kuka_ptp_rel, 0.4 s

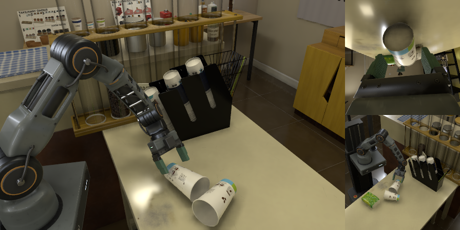R joints -36 39 109 124 -51 -43, 476 152 925, 35 -55 -76, 84 54 0, 82. Torso joints 550. Base. Camera 394 -539 1567, 10 84 -54, 99 -14 -3

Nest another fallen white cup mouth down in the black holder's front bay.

PTP_REL {A1 1.25, A2 5.69, A3 -1.16, A4 -4.52, A5 2.96, A6 4.23}
GRIP(76.4)
